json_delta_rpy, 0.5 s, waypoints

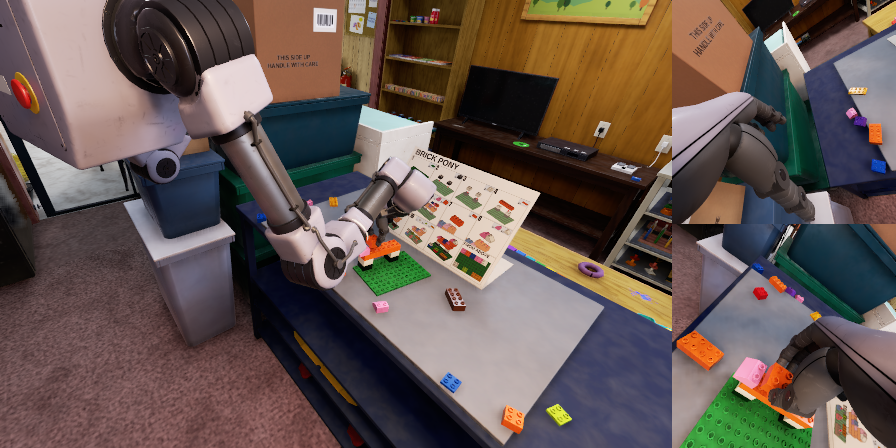R 476 -284 118, 0 0 -100, 44 90 0, 25, tips 15 26 124, 22 67 125, 5 67 125, -12 42 56, -28 39 51. L 470 275 352, 0 0 -100, -100 0 0, 96, tips 15 12 123, 26 -105 124, 5 -106 125, -16 -106 122, -40 -102 103. Base. Camera -233 -596 642, 72 45 -53, 56 -83 5

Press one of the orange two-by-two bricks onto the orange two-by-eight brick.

{"right": {"position": {"x": 2.0, "y": 2.8, "z": -10.4}, "rotation": {"roll": -0.4, "pitch": -0.4, "yaw": -0.4}, "grip": 0.11, "thumb": {"thumb_x": 4.4, "thumb_y": 34.2, "thumb_z": -14.1}, "index": {"index_x": -1.9, "index_y": -18.3, "index_z": -6.0}, "middle": {"middle_x": 0.0, "middle_y": -17.9, "middle_z": -7.9}, "ring": {"ring_x": 0.2, "ring_y": -0.8, "ring_z": 0.5}, "little": {"little_x": 0.3, "little_y": -0.3, "little_z": 0.8}}, "left": {"position": {"x": -0.1, "y": -0.2, "z": -0.1}, "rotation": {"roll": -0.1, "pitch": 0.0, "yaw": 0.0}}}
